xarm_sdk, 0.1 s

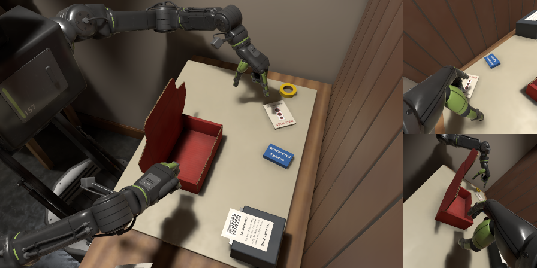R 498 -3 130, 0 26 -97, 0 97 26, 60, tips 15 9 124, 23 85 126, 6 84 125, -10 40 66, -22 39 59. L 526 422 125, 8 -20 -98, -100 -5 -7, 64, tips 15 7 124, 15 -100 125, 6 -43 74, -10 -40 66, -21 -39 59. Base. Camera 809 -256 895, -34 47 -81, 84 54 -3
right.set_servo_cartesian([498.0, -2.6, 130.2, 165.0, 0.0, 179.7])
right.set_gripper_position(536)
right.move_thumb(15.2, 9.0, 124.0)
right.move_index(23.3, 84.6, 125.8)
right.move_middle(6.4, 84.5, 124.9)
right.move_ring(-9.7, 40.1, 65.7)
right.move_little(-21.7, 39.5, 59.2)
left.set_servo_cartesian([525.5, 422.3, 125.1, -175.7, -11.5, -88.1])
left.set_gripper_position(567)
left.move_thumb(15.2, 7.2, 124.0)
left.move_index(14.9, -100.4, 125.4)
left.move_middle(6.2, -43.2, 74.1)
left.move_ring(-9.8, -40.3, 65.6)
left.move_little(-21.5, -39.2, 59.1)
base.move(0.0, 0.0, 0.0)

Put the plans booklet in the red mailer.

right.set_servo_cartesian([498.0, -2.8, 130.2, 165.0, 0.0, 179.7])
right.set_gripper_position(532)
right.move_index(23.3, 84.7, 125.8)
right.move_ring(-9.7, 40.5, 65.4)
right.move_little(-21.5, 39.5, 59.3)
left.set_servo_cartesian([539.4, 441.2, 119.4, -177.4, -11.3, -71.8])
left.set_gripper_position(564)
left.move_thumb(15.1, 7.4, 124.5)
left.move_index(14.9, -101.0, 125.5)
left.move_middle(6.2, -43.2, 74.0)
left.move_ring(-9.9, -40.2, 65.4)
left.move_little(-21.3, -39.3, 59.1)
